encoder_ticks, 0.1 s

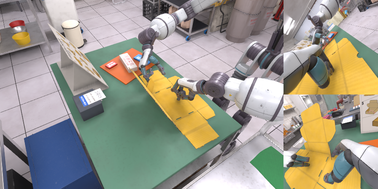R joints 22 48 -21 98 88 -53 20, 599 -232 53, -24 75 -62, 97 16 -18, 50, tips 21 10 153, 21 106 155, 9 55 93. L joints 63 39 -82 106 59 -33 -21, 577 -62 22, 27 -17 -95, -10 97 -20, 0, tips 29 -54 100, 27 -54 151, 9 -54 93. Torso joints 552. Base. Camera 1068 398 731, -35 -60 -72, -86 52 -1
2300,2591,1811,3168,3054,1439,2277,50,21,10,153,21,106,155,9,55,93,2763,2489,1117,3259,2725,1678,1803,0,29,-54,100,27,-54,151,9,-54,93,552,0,0,2048

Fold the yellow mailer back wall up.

2268,2590,1807,3245,2944,1511,2376,50,22,10,153,22,105,155,9,55,93,2757,2487,1108,3244,2724,1679,1794,0,30,-54,100,30,-43,146,8,-54,93,550,0,0,2048
